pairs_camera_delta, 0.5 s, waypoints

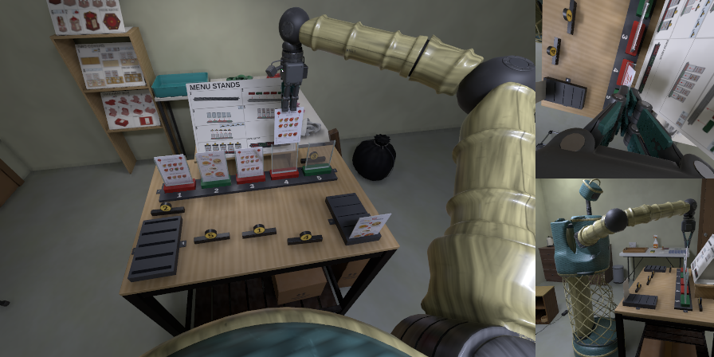R 74 -254 779, 0 72 69, -17 -68 71, 1. Base. Head -19 44. Camera 673, 0 -72 -69

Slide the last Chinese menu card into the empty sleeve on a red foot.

position x=-6 y=+0 z=+21 rotation rx=+0.3 ry=+0.0 rz=+0.2 grip=-1 | head pan=+0.3 tilt=+0.0
